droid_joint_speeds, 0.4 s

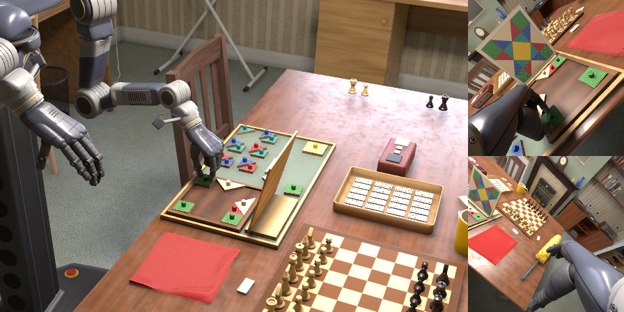R joints 96 67 -38 111 81 -108 -1, 324 -449 362, 0 0 -100, 100 0 0, 96, tips 15 -12 123, 21 106 124, 4 106 125, -13 107 122, -28 104 102. L joints -28 -3 13 106 5 -65 -7, 432 87 42, 2 -2 -100, -93 37 -3, 9, tips 15 -28 124, 15 -61 126, 7 -44 66, -10 -41 59, -22 -40 53. Torso joints 585. Base. Camera 873 -1413 1024, -20 84 -51, 97 25 2

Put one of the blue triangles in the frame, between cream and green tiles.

[0.00, 0.00, 0.00, 0.00, 0.00, 0.00, 0.00, 0.00, 0.000, 0.000, 0.000, 0.000, 0.000, 0.000, 0.000, 0.000, 0.000, 0.000, 0.000, 0.000, 0.000, 0.000, 0.000, 0.09, 0.08, 0.08, 0.09, 0.08, -0.20, -0.16, 0.86, 0.000, -0.005, 0.000, 0.000, 0.000, 0.000, 0.000, 0.000, 0.010, 0.000, 0.003, 0.007, 0.002, 0.006, 0.006, 0.000, 0.000, 0.000, 0.000]
